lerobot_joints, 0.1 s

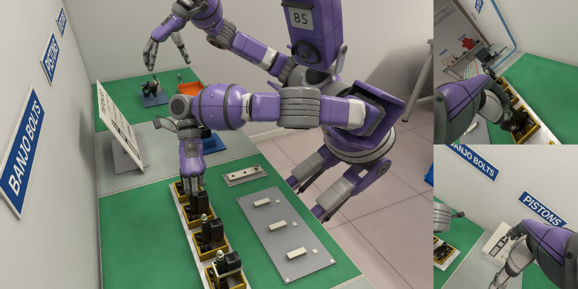R joints 155 27 -70 73 -102 104 -136, 586 -121 1182, 0 0 -100, 100 0 0, 96, tips 15 -12 123, 21 106 124, 4 106 125, -13 107 122. L joints 152 16 -121 71 92 -101 125, 626 172 933, 0 0 -100, -17 -99 0, 6, tips 15 -38 124, 24 -60 125, 6 -58 125, -10 -40 64. Torso joints 274. Base. Camera 733 726 1491, -26 -76 -59, -94 35 -4
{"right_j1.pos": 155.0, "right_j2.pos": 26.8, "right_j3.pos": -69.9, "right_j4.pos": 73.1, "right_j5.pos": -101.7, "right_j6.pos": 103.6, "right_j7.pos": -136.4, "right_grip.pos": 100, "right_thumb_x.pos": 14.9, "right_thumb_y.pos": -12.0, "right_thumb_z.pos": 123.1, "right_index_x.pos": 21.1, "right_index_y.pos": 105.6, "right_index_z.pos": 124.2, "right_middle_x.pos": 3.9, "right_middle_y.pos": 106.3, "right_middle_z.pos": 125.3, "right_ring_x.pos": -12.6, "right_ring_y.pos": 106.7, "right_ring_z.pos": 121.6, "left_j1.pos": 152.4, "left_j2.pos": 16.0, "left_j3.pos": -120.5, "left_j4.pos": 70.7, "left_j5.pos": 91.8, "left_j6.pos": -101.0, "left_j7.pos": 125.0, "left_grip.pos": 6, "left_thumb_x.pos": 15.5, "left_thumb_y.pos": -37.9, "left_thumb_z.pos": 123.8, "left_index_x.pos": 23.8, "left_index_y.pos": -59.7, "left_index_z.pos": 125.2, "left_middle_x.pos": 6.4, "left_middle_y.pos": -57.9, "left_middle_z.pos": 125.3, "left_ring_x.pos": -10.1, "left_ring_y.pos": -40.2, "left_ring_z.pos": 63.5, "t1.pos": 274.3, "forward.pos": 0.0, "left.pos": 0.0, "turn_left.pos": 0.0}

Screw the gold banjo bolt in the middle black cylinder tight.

{"right_j1.pos": 154.9, "right_j2.pos": 26.8, "right_j3.pos": -69.9, "right_j4.pos": 73.1, "right_j5.pos": -101.8, "right_j6.pos": 103.6, "right_j7.pos": -136.4, "right_grip.pos": 100, "right_thumb_x.pos": 14.9, "right_thumb_y.pos": -12.0, "right_thumb_z.pos": 123.1, "right_index_x.pos": 21.1, "right_index_y.pos": 105.6, "right_index_z.pos": 124.2, "right_middle_x.pos": 3.9, "right_middle_y.pos": 106.3, "right_middle_z.pos": 125.3, "right_ring_x.pos": -12.6, "right_ring_y.pos": 106.7, "right_ring_z.pos": 121.6, "left_j1.pos": 154.0, "left_j2.pos": 27.0, "left_j3.pos": -116.4, "left_j4.pos": 87.7, "left_j5.pos": 80.4, "left_j6.pos": -89.4, "left_j7.pos": 106.9, "left_grip.pos": 0, "left_thumb_x.pos": 16.1, "left_thumb_y.pos": -50.3, "left_thumb_z.pos": 118.6, "left_index_x.pos": 22.8, "left_index_y.pos": -53.1, "left_index_z.pos": 122.7, "left_middle_x.pos": 5.5, "left_middle_y.pos": -51.5, "left_middle_z.pos": 121.9, "left_ring_x.pos": -10.1, "left_ring_y.pos": -40.2, "left_ring_z.pos": 60.5, "t1.pos": 275.0, "forward.pos": 0.0, "left.pos": 0.1, "turn_left.pos": 0.0}
